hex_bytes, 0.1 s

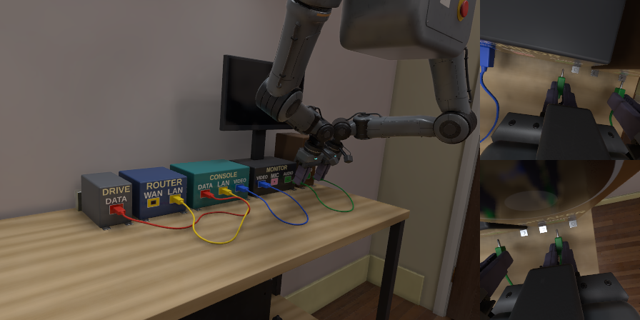R 329 292 1285, -22 94 26, 76 0 65, 12. L 237 293 1207, -23 94 26, 75 0 66, 12. Base. Camera 347, 1 19 98, 100 -6 0

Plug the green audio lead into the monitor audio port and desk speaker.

81B801808800800800FF1812805807800800800FEB800800800
